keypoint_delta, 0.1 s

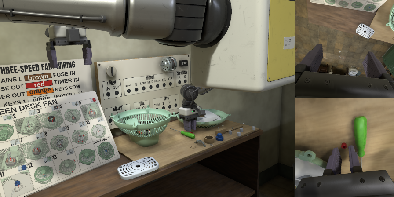R 181 390 1143, 0 100 0, -82 0 -57, 20. L -231 29 748, 0 100 0, 78 0 62, 94. Base. Camera 431, -1 20 98, 100 6 0

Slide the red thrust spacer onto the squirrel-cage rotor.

R500515501500500501500500501 L500500500
